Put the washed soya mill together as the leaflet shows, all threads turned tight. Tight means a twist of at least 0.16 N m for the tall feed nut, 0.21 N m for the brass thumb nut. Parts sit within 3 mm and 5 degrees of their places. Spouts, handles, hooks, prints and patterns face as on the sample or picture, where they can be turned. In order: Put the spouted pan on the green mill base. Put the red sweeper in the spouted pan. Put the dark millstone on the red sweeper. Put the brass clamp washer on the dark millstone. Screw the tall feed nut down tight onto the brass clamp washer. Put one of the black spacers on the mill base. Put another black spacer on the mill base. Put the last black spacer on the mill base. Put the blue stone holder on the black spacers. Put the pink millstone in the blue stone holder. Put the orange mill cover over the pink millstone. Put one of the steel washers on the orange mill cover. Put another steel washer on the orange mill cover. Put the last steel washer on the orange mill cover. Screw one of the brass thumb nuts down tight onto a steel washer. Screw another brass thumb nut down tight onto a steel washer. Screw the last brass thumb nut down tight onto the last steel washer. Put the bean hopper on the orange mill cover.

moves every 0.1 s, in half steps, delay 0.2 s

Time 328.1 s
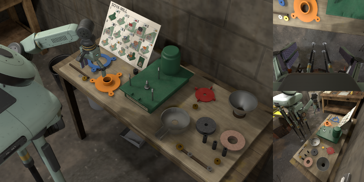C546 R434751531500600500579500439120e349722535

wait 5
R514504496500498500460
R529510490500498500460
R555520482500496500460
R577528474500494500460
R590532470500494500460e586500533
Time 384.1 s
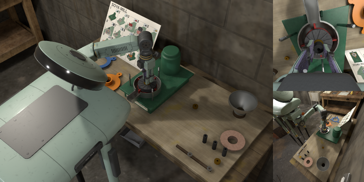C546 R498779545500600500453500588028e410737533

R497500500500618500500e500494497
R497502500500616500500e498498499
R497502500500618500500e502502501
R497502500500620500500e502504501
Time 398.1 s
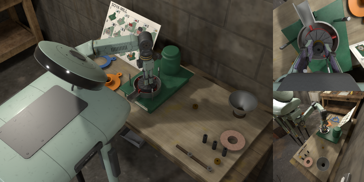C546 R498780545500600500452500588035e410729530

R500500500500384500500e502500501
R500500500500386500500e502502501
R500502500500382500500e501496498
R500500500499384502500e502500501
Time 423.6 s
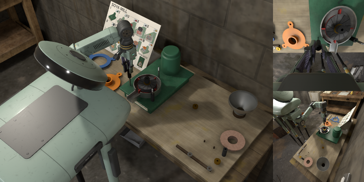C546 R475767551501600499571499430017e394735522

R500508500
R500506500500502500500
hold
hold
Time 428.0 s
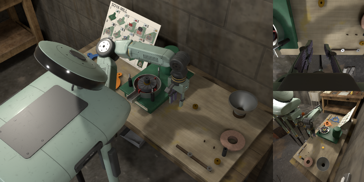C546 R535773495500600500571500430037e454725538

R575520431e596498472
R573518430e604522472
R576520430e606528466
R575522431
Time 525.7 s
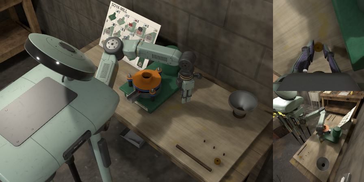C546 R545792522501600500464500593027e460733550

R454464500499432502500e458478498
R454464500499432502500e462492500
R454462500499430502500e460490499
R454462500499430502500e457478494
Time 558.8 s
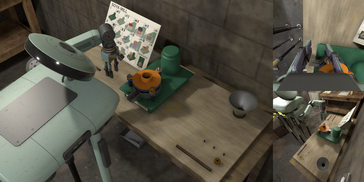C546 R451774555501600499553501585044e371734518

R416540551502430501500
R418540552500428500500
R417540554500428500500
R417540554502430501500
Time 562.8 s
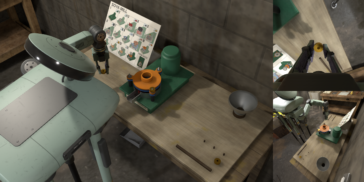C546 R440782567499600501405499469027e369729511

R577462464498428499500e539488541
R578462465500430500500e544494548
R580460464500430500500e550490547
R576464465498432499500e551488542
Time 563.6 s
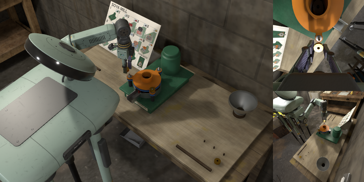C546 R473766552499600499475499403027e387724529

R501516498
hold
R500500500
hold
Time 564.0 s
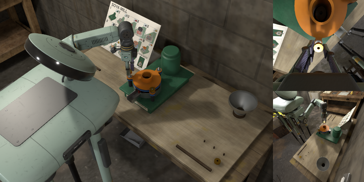C546 R475769551500600499483499401027e389724531

hold
R499502502502500501500
R499506502
R500508500
R500510500
R500512500
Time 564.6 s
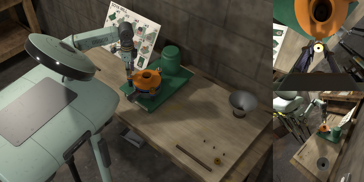C546 R475770551499600500483499401027e389724531

R500512500
R500510500
R500510500
hold
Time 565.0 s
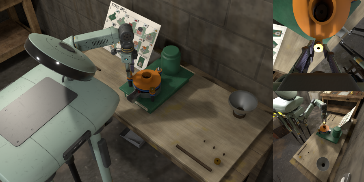C546 R475772551499600499483499401027e389725531

hold
hold
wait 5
R499500502501548498500
R499500502501598498500
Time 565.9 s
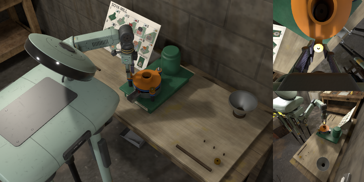C546 R475773551499600499483499401027e389726531

R500500503498618499500e505546527
R500500503498620499500e502532517
R500500503501620498500e501512506
R500500503501618498500e499506502
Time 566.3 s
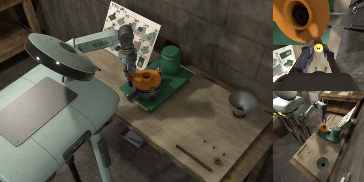C546 R475773551500600499424499435027e389733535

R500500503500618497500e502504501
R500500503500618497500e498496496
R500500503501618498500e498494496
R502500501501618498500e499504502
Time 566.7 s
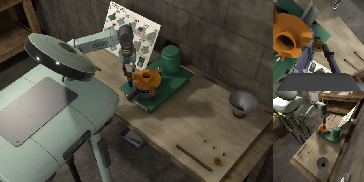C546 R475773551500600499402500518027e389735536

R502500501500618497500e498500499
R502500501500618497500e499506502
R502500501500616497500e502510504
R502500501498620499500e500500500
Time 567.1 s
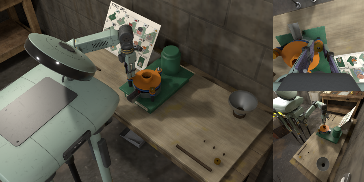C546 R475773551500600499453500588027e389734536

R502500501498620499500e501494498
R502500501498618499500e499502502
R502500501498618499500e500500500
R502500501498620499500e500494497
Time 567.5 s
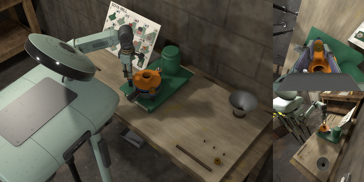C546 R475774551499600500538501592027e389734536

R502500501498618499500e502506504
R502500501498620499500e502504504
R502500501498620499500e500500500
R500500500498616499500e500506503
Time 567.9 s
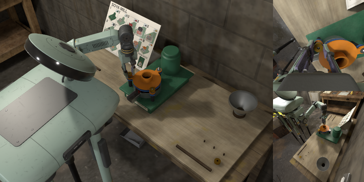C546 R475774551499600499596501527027e389734536

R500500500498620499500e500500500
R500500500500618497500e499512504
R500500500500618497500e500508503
R500500500498608499500e502514507
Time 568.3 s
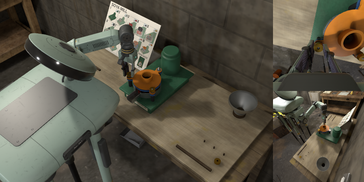C546 R475774551499600499581500441027e389735536

R500500500498568499500
R500500500498524499500
hold
hold
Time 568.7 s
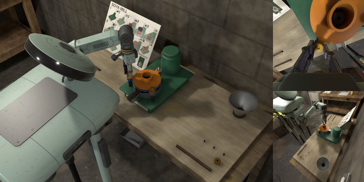C546 R475774551499600500531500405027e390738538

R500500500500450500510
R500500500500400500508
R500500500500384500500e495440468
R500500500500382500500
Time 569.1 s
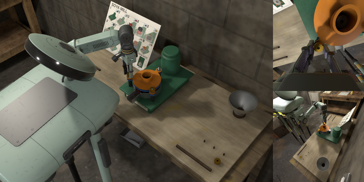C546 R475774551499600500554500416030e390736537

R499500502500380500500e498468480
R500500500500382500500e498496496
R502500501500384500500e500496497
R500500500500384500500e498500499
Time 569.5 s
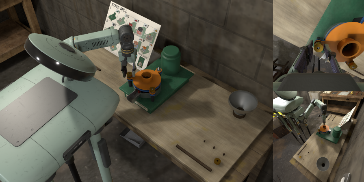C546 R475774551499600499599501490035e388726531

R500500500500382500500e499508504
R500500500500382500500e499508504
R500500500500384503500e500496497
R500500500500382503500e500496497
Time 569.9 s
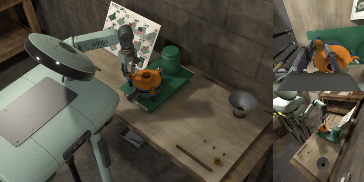C546 R475774551500600499570501571035e388726531

R500500500500382500500e499504502
R500500500500382500500e497498498
R500500500502382501500e498494496
R500500500502382501500e500500500
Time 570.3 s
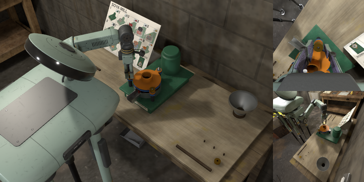C546 R475774551500600499489501599035e388726531

R500500500500384500500e499510504
R500500500500382500500e499504502
R500500500500384500500e500496497
R500500500499380502500e500500500
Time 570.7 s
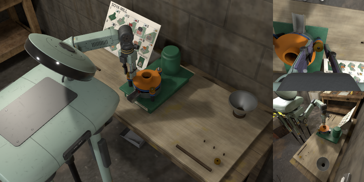C546 R475774551500600500415500553035e388726531

R500500500499380502500e502500501
R500500500502382501500e500494497
R500500500502382501500e500498500
R500500500500396500465e503502502
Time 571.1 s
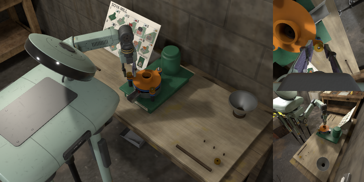C546 R475774551500600499406500467035e388726531

R500500500500482500500e502524514
R500500500500572500500
R500500500498610499500
R500500503498618499500e502532517
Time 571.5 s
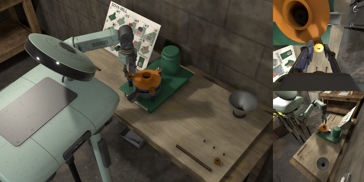C546 R475774551500600500425500434030e388727532

R502500501501622498500e502512507
R502500501501622498500e502508504
R502500501498618499500e500500500
R502500501498618499500e498494496
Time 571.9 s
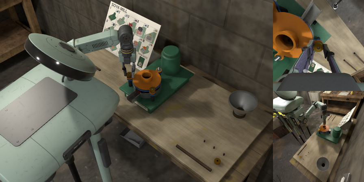C546 R475774551500600500401500517028e389735536

R502500501500616497500e498500499
R502500501500620497500e497502500
R500500500500618497500e498494496
R500500500500616497500e498500499
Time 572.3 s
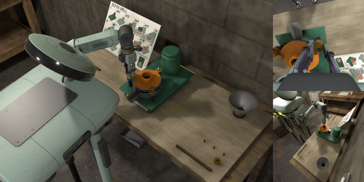C546 R475774551500600499452500588027e389734536

R500500500498618499500e500506503
R500500500500620500500e503502502
R500500500500616500500e502506504
R500500500498616499500e502502501
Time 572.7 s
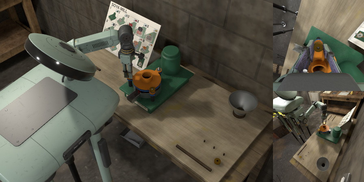C546 R475774551500600499539501592027e389734536

R500500500498618499500e500494497
R499500502500618500500e500498500
R499500502500616500500e502500501
R499500502500618500500e500494497
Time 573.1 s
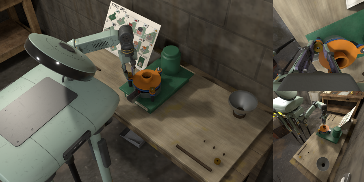C546 R475774551500600499596501528027e389735536

R499500502500620500500e500506503
R500502503500620500500e500506503
R500500503498618499500e503520510
R500500503500612497500
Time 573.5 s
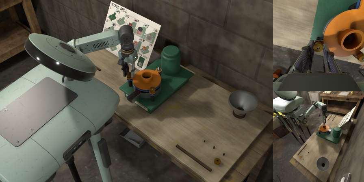C546 R475774551499600499582500443027e389735536

R500502503500570497500
hold
hold
R500500503500500500500
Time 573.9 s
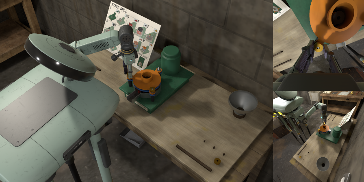C546 R475774551499600499531500405027e390741539

hold
R500500500
hold
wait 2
R502500501500450500510
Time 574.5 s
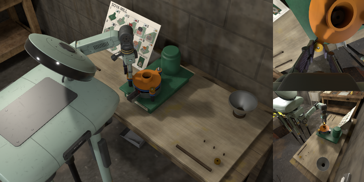C546 R475774551499600499530500405027e391741539

R500500503500400500508
R500500503500384500500e489442469
R500500500500382500500
R500500500502384501500
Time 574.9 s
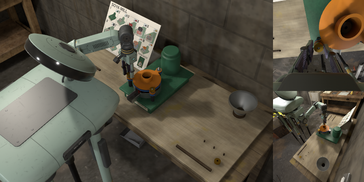C546 R475774551499600499571500430035e390737537

R500500500502384501500e498470483
R500500500500384500500e497498498
R500500500500382500500e497500498
R500500500500382500500e498496496
